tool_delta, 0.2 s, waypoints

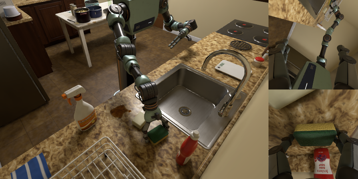R 104 674 382, 20 91 -37, 84 4 54, 103, tips 0 -60 146, 12 60 147, -12 59 147. L 310 536 1091, -69 26 -68, 19 -84 -51, 126, tips 0 75 145, 12 -74 147, -12 -74 147. Camera 1608, -1 69 72, 100 1 0

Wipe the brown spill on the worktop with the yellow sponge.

R500499500500500500496t500504500i500498500m500498500 L500500500t500500500
